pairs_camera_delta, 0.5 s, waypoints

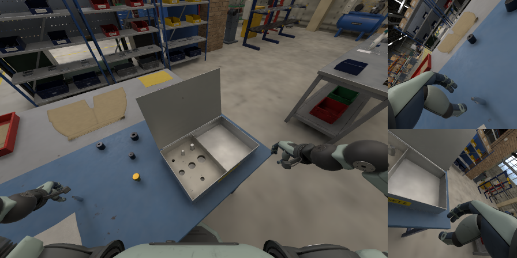R 348 117 542, 0 65 76, 1 -76 65, 31, tips 12 17 105, 20 61 105, 6 61 105, -8 34 55. L -543 269 531, -2 66 75, 71 54 -45, 36, tips 13 -15 105, 20 -64 105, 6 -63 105, -8 -34 55. Base. Head 0 49. Camera 684, 0 -66 -75

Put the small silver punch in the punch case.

R: position x=+0 y=+0 z=+0 grip=-1 thumb thumb_x=+0 thumb_y=+0 thumb_z=+0 index index_x=+0 index_y=+0 index_z=+0 ring ring_x=+0 ring_y=+0 ring_z=+0 | L: position x=+14 y=+29 z=+41 rotation rx=+0.1 ry=+0.2 rz=-0.1 grip=-10 thumb thumb_x=+0 thumb_y=-7 thumb_z=+0 index index_x=+0 index_y=+5 index_z=+0 middle middle_x=-1 middle_y=+4 middle_z=+0 ring ring_x=+0 ring_y=+0 ring_z=+0 | base forward=+0 left=+0 turn_left=+0.0
